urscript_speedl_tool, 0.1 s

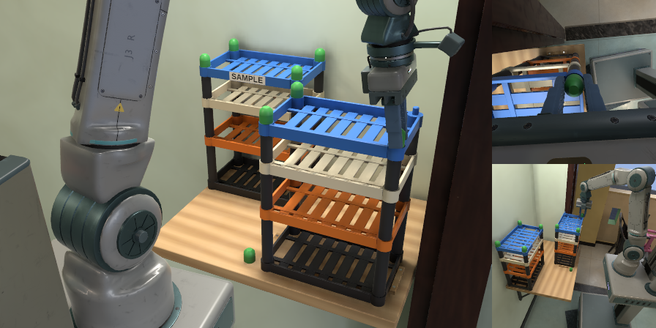R 230 367 761, 16 98 -8, -46 0 -89, 24. Base. Camera 1473, -1 47 88, 100 3 0

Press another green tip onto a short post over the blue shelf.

speedl(in_tool([0.000, 0.000, 0.000, 0.00, 0.00, 0.00]), a=5)
rq_move(255)
set_base([0.000, 0.000, 0.00])
